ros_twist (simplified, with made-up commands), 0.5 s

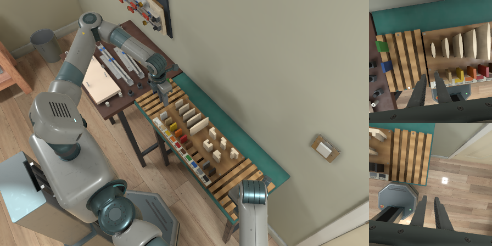R 407 -432 168, 0 0 -100, -1 -100 0, 21. L 503 216 96, 0 -1 -100, 0 -100 1, 23. Base. Camera 144 -550 1200, 28 46 -84, 80 -60 -6

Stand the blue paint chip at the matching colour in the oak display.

right_twist: {linear: {x: 0.000, y: 0.000, z: 0.000}, angular: {x: 0.00, y: 0.00, z: 0.00}}
right_gripper: {position: 0.021}
left_twist: {linear: {x: 0.044, y: 0.182, z: -0.024}, angular: {x: 0.00, y: 0.00, z: 0.00}}
left_gripper: {position: 0.023}
cmd_vel: {linear: {x: 0.000, y: 0.000}, angular: {z: 0.000}}
